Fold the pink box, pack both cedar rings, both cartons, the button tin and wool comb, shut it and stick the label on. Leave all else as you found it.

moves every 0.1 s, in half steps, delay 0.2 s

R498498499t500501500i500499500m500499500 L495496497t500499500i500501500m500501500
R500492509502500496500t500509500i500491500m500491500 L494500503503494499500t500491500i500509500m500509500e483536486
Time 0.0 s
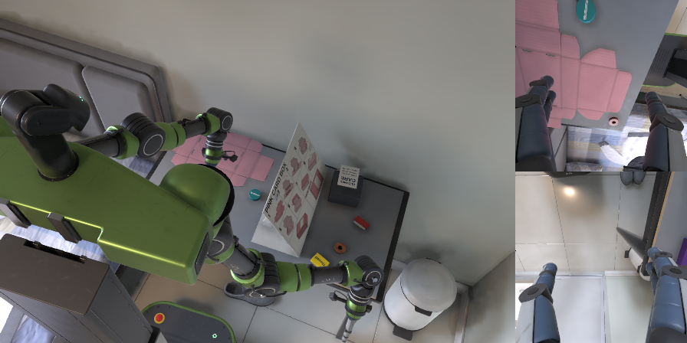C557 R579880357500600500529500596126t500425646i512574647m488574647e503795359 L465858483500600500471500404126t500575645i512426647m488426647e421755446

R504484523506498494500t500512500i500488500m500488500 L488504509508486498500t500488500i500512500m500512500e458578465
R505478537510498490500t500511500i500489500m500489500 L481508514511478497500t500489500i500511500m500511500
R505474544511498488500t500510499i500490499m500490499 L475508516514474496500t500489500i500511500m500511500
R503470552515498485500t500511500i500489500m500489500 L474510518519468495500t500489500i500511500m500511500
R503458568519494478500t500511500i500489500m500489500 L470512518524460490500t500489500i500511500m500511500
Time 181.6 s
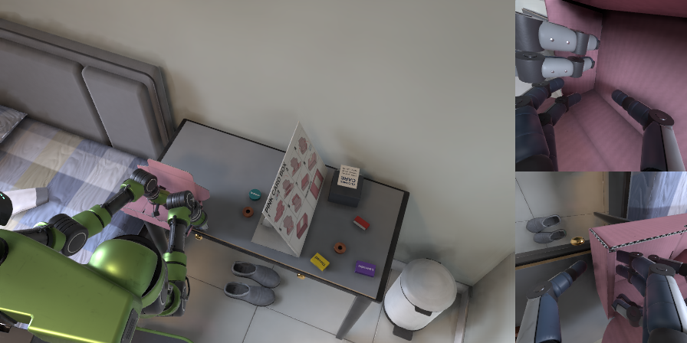C557 R440897450474593527411466532039t500471645i512527646m488527646e439830356 L432898467574567494435574520054t500524643i512442643m488464646e359817400

R518452501505508512500
R521452500502502522500
R526460498494496527500
R531474497487492527500
R531494497486490522500
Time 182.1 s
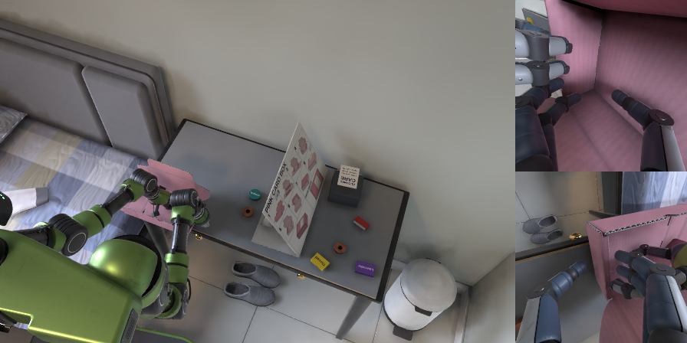C557 R442889450469590530415460534040t500471645i512527647m488528646e440830354 L432898467574567494435574520054t500524643i512442643m488464646e359816400

R528512495488492514500
R520522497492494507500
R510524499
R506522501
R504520500
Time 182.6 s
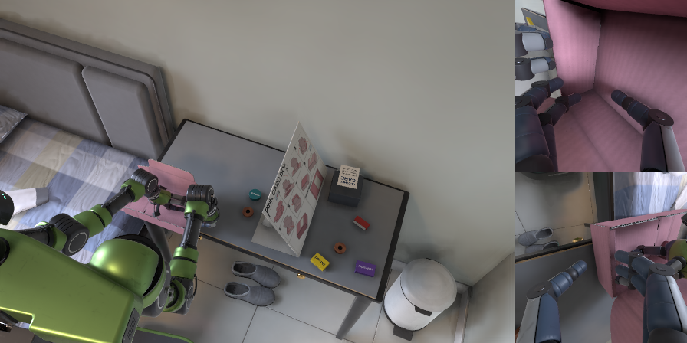C557 R447889449458588521419453534040t500470645i512528647m488528646e443829358 L433898467574567494435574520053t500523643i512440644m488464646e359816400

R503522499
R503524499
Ri500496500
Ri500494500m500496501
Rm500493500
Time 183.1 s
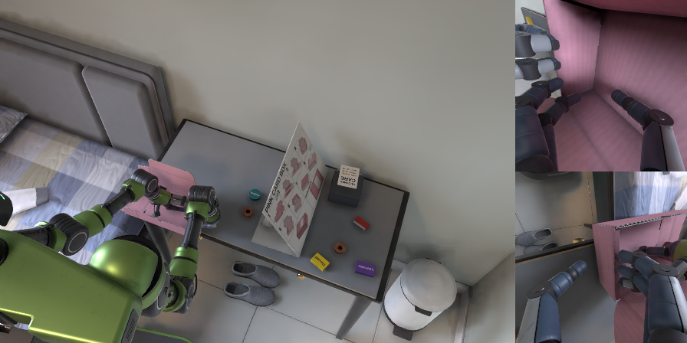C557 R447890449457588521419452533044t500471645i512532647m488531646e443829359 L433898467574567494435573520054t500523643i512441644m488464646e360816400

Ri500491499m500491500
Ri500491499m500490500
R505506498i500490498m500490499
Rm500491499
Rt500499500i500493498m500493498
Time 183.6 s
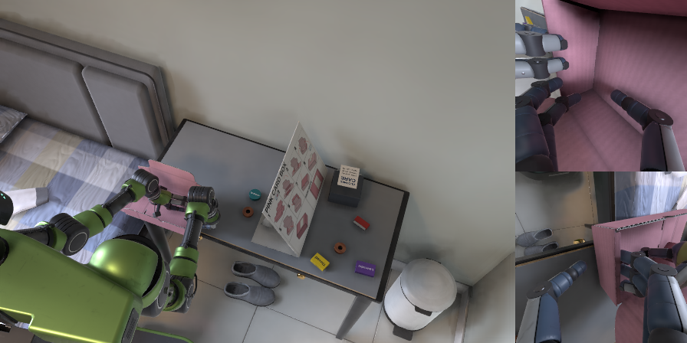C557 R447892449457588521419452533043t500470645i512531647m488531648e443829359 L433898467574567494435573519053t500522643i512440644m488464646e360816400

R502504501t500490500i500502499m500502498 L504528489t500511502i500526502m500503500
R500500504i500504499m500504498 L507520488
R497496505i500505500m500505499 L509510487
R497492505i500506500m500505499 L509496487
R497480501m500504500 L494468490
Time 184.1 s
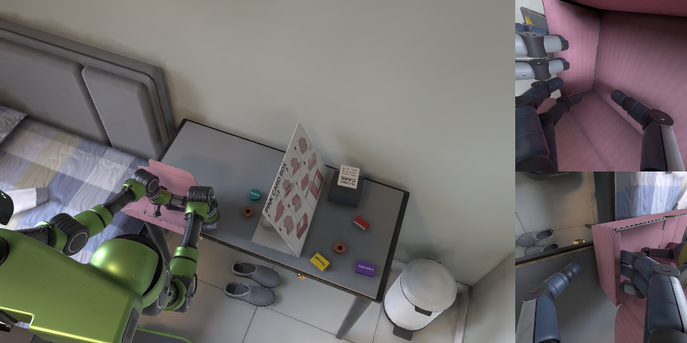C557 R446892450457588520418453534053t500462645i512532646m488533646e443829359 L433898467573568494434573519053t500523643i512440644m488466646e360816400

R497466501 L466434495
R496440500m500502501 L433408488506496506500
R493416501503496499500 L405394473512492495500t500498500i500512500m500503500
R485416506507490495500 L398404469511480488500t500496500i500508500m500505500
R485442506507488495500 L425434475509480489500t500496501i500504501m500505500
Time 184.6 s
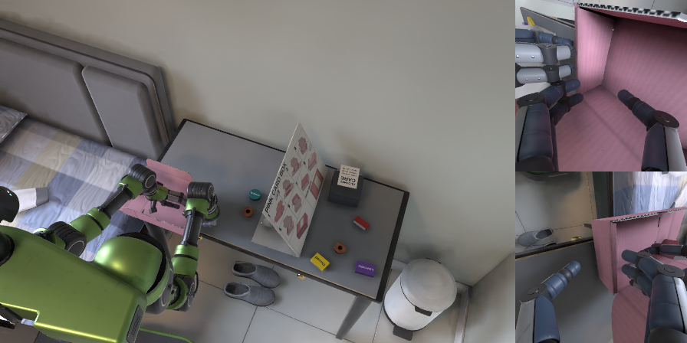C557 R446886451457588521419453534059t500461645i512537646m488538646e443829359 L428888466571570496431570520050t500533645i512464646m488467646e356821394

L458464488t500497501i500510501m500505500
L486488497t500496500i500510500m500505500
Lt500495500i500505500m500505500
Lt500495500i500504500m500504500
Lt500493499i500506499m500505499
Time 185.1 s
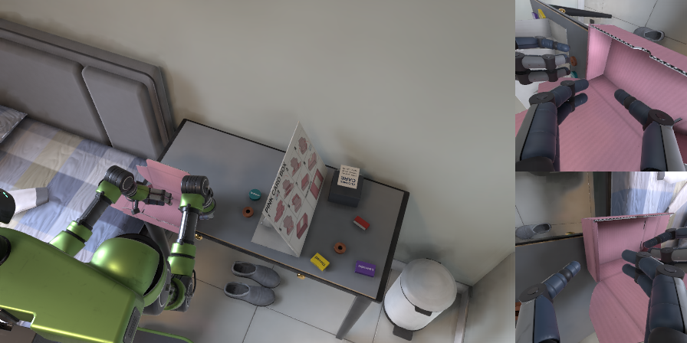C557 R444877451458588521416454528060t500461645i512537646m488538647e442829359 L417877463574567506433573516035t500527645i512476647m488474646e345828381

Lt500499500i500502500m500501500
R494494499504496497500 L490486501500496496500t500495499i500504499m500504499
R485486503508488493500 L469456510498484487500t500501501i500499501m500500501
R474482511515478485500 L450436525494468478500
R465482517520468481500 L438438539488452475500
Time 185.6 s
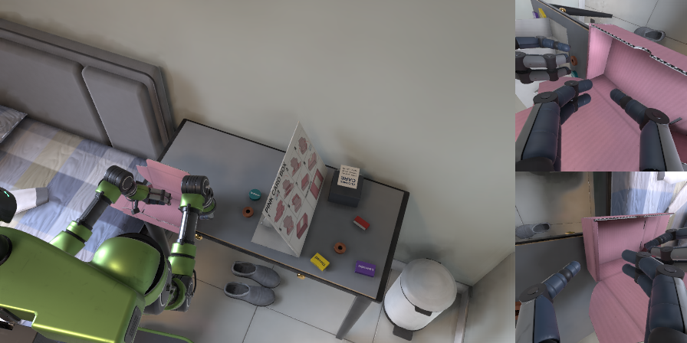C557 R444877452458588522415454526060t500461645i512537646m488538647e442829359 L416876463575566507434573516024t500521645i512480646m488479646e345828381

R460486523523460479500 L434456548480442478500i500499500
R459492528524456477500 L434474553474436481500
R460496531522456476500 L435488551468436483500
R460500531522456476500 L434500546465436485500
R460502531522456476500 L432508536460438489500
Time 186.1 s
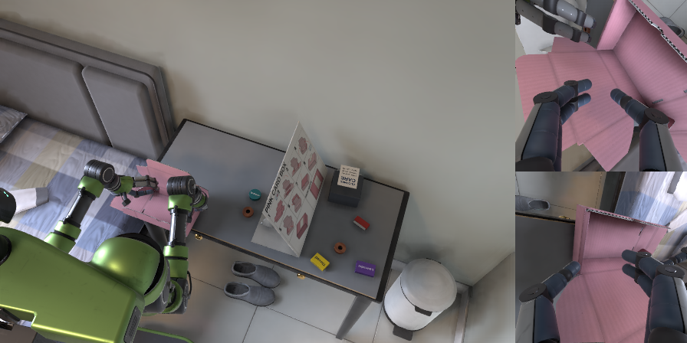C557 R438874455464590524407462503060t500461645i512537646m488538647e439830357 L406867471578557525444582490027t500522646i512478647m488478647e340829379

R459504530522456473500 L429516525456440492500
R460512531522456473500 L428522515455444495500
R461524529519456474500 L428530506451446498500
R466546525517462477500 L431536501447448501500
R478574515 L437542497443452503500
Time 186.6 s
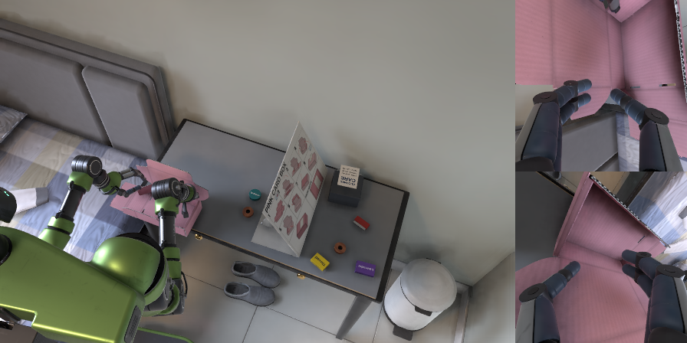C557 R431875462472592528407481469060t500461645i512537646m488538647e437830355 L392869479568560541464577447027t500522646i512478647m488478647e338829382

R489594508507488492500 L450550509443458505500
R496598500 L474558534443468508500
R498588499 L501564553450478509500
R499572497 L523570549464488507500
R501552498 L532566529479494505500
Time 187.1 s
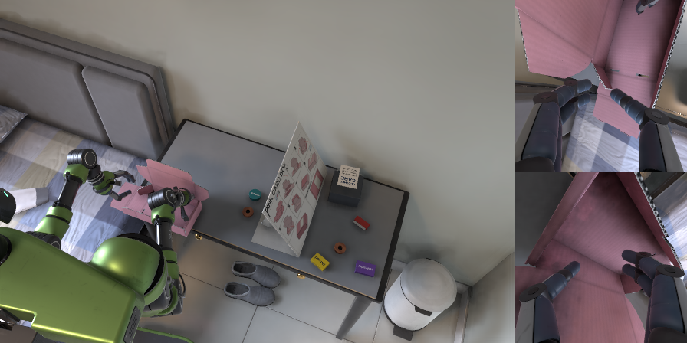C557 R426891466477593530412493453060t500461645i512537646m488538647e436830355 L380880482554578533486546412027t500522646i512478647m488478647e337826391

R501530498 L525546509
R500514496 L514522499
hold
L501500498
hold
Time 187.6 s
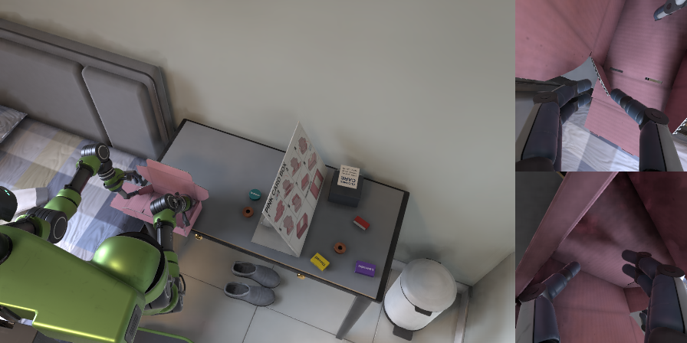C557 R426900466477592530412493453060t500461645i512537646m488538647e435830356 L384890487551583524489534407027t500522646i512478647m488478647e341817407

hold
hold
hold
R499496497
R498496495 L502498496
R498494495
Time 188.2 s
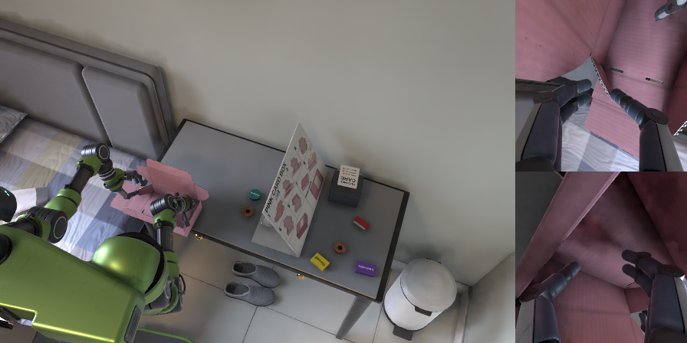C557 R426900466477592530412493453060t500461645i512537646m488538647e435830356 L384890487550583524489534407027t500522646i512478647m488478647e341817407

R497496496
hold
hold
hold
hold
R501506498
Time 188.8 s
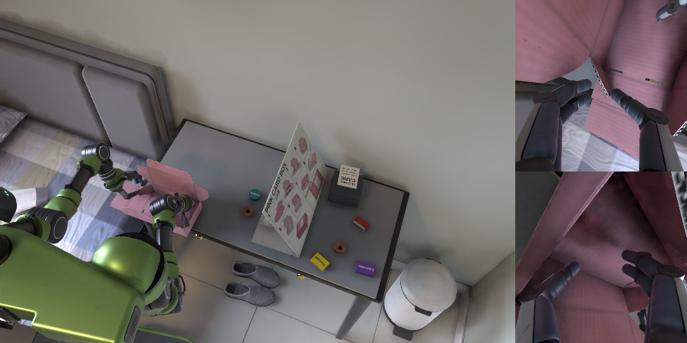C557 R426899465477593530412493453060t500461645i512537646m488538647e435830356 L385890487550583524489534407027t500522646i512478647m488478647e341817407

R501514498
R501520498
R499518497
R499518493t500499501
R500514488i500501501
R502512485
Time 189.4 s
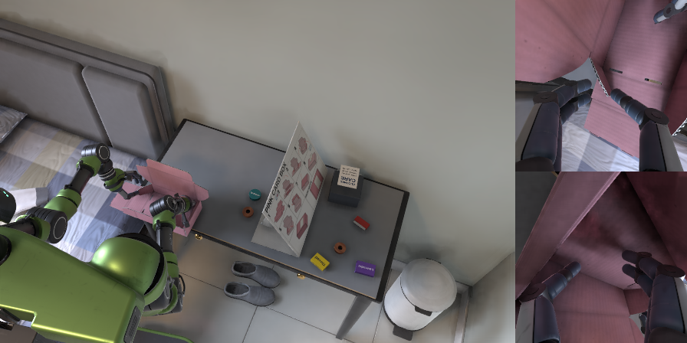C557 R426901465477592531412494453059t500461645i512537646m488538647e435830356 L384890487551583525489534407027t500522646i512478647m488478647e341816407

R503510481t500499501
R504510477i500502501
R505512475t500500501
R503512479i500502501
R502510483
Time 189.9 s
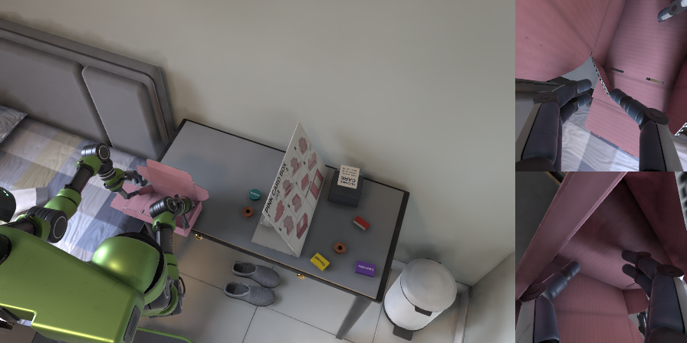C557 R426900464477592531412494453060t500460645i512537646m488538647e436830355 L384890487551583524489534407027t500522646i512478647m488478647e341816407

hold
Ri500502500
Ri500501500
Rt500501500
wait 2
R502512492
R500516491
R500520491
R500522491
Ri500499500
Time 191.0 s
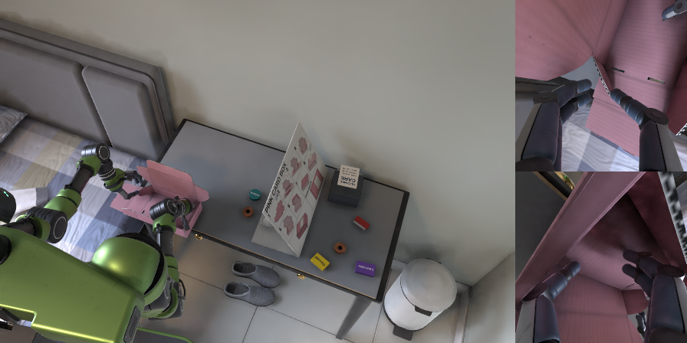C557 R426900463477592531412494453060t500461646i512539647m488538647e436831353 L384890487551583525489534407027t500522646i512478647m488478647e341816407

hold
hold
R500522491 L506516485t500498500i500502500m500501500
R500524491i500498501 L512530470t500495499i500504499m500504499
L520530452t500498500i500503500m500503500
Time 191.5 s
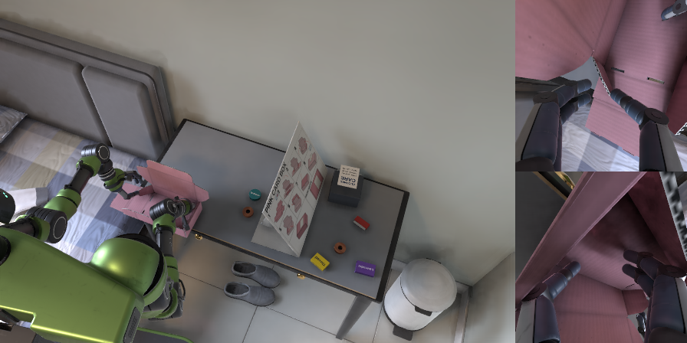C557 R426900463478592532412495453060t500461645i512539646m488538647e436831353 L384890487551583525489534407027t500522646i512478647m488478647e341816408

L526518441t500496499i500504499m500504499
Ri500497501 L538506439t500501500i500501500m500501500
L551502446
L562500461
Ri500497501 L570502477
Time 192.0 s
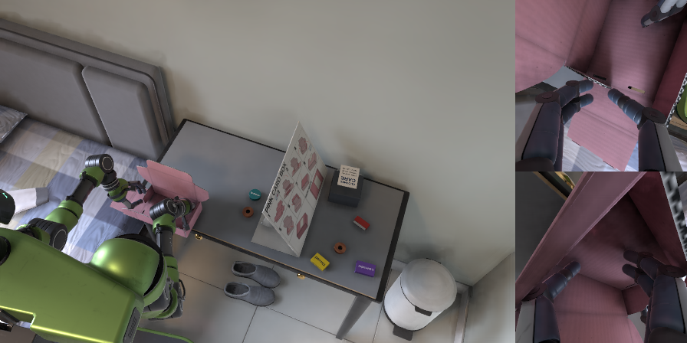C557 R426900463477592532412495453060t500461645i512539646m488538647e436831353 L389894477550583525489535407020t500519645i512481647m488482646e342821400

L567504491
Ri500496502 L561504506
L548504517
L538506523
Ri500496501 L523506517
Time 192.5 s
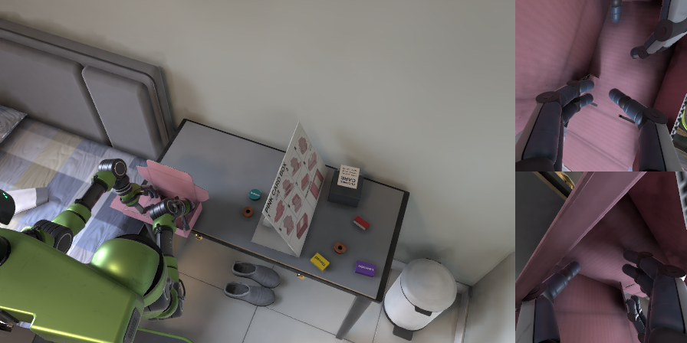C557 R426900463477592531412494452061t500461645i512539646m488538647e436831353 L402895474550583525489534407021t500520645i512482646m488482646e346821398

R500522491
Rt500500501
Ri500495501 L502500501i500499500
hold
Ri500495500
Lm500499500
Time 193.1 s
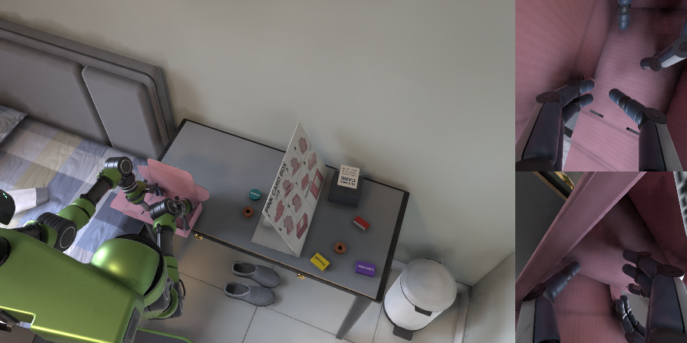C557 R426900463477592531412494452060t500461646i512539647m488538647e436831353 L405895477551583525489535407021t500520645i512482646m488482646e349818402

hold
L497490494t500509500i500488500m500489500
L491470484499502502500i500486500m500487500
Rt500501500 L476442473i500486500m500486500
L458412465i500496500m500490500
L434406459503500499500m500499500
Ri500494500 L408418451508498498500i500503500m500502500
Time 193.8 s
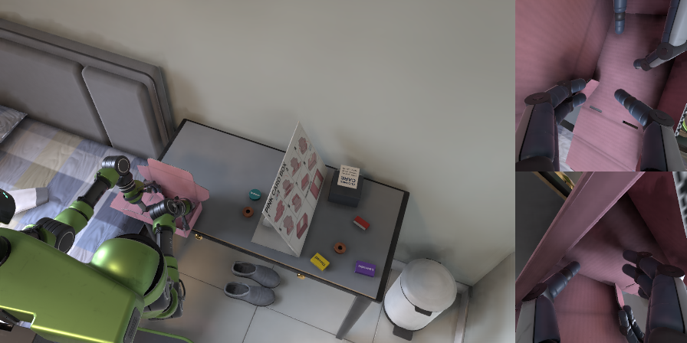C557 R426900463477592531412494452061t500461646i512539647m488538647e436831353 L403890474550583524488534407042t500529645i512469646m488470646e348820399

L392452438516500495500m500504500
L384486425529502493500
L388518413529508493500
L394542407520514497500
L409564413504520502500
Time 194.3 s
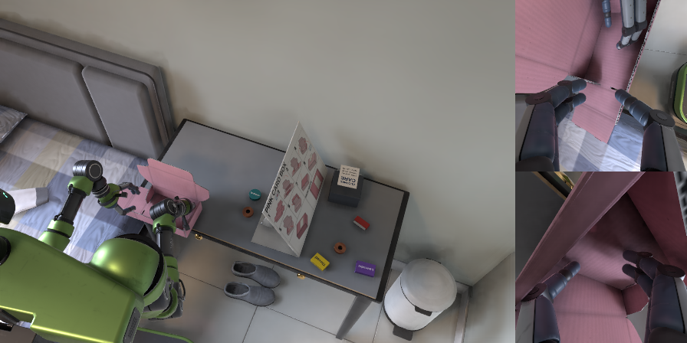C557 R426900463477592531412494452061t500461645i512539646m488538647e436831353 L387878465552580531489542410041t500529645i512471646m488471646e337829380

L423586428485524506500
L446598449476524507500
R502524492t500502501 L470598472469518506500
L491578500473512503500
Ri500494501 L510548531480508503500
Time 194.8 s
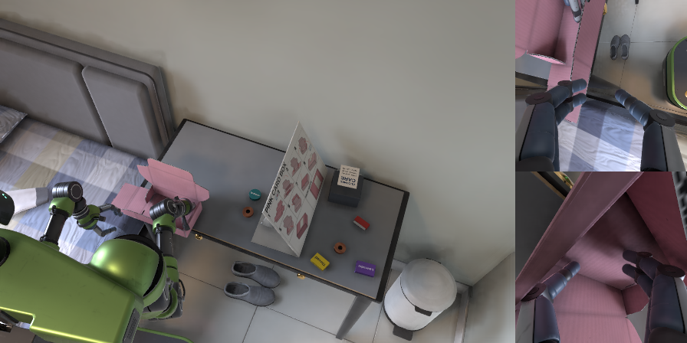C557 R426900463477592531412494452061t500460645i512538646m488538647e436830353 L369891449556579526478544413041t500529645i512471646m488471646e332832365

L523522554
L531506568495502502500
L537500569495500502500
Ri500493500 L545496568497500501500
L553494557
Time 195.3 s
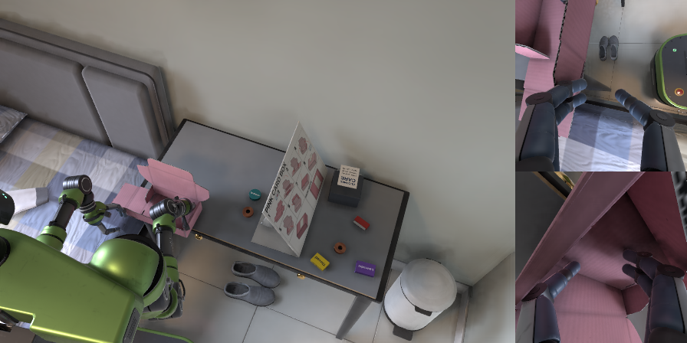C557 R426900463477592531412494453060t500461646i512539647m488538647e436830353 L371901455556582511472532409040t500529645i512472646m488471646e334829380

R500522491 L563492544
L567486519i500499501
L567480494
Rt500502500i500493500 L566476472i500498501
L563476460
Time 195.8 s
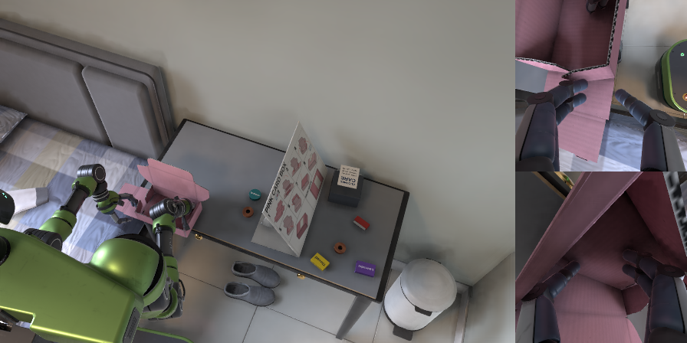C557 R426900463477592531412495453061t500461646i512539647m488538647e436831353 L382899464556582511472531409040t500529645i512473646m488471646e338824393

Ri500492500 L553482463
L532488474
hold
hold
Rt500503501 L503500499
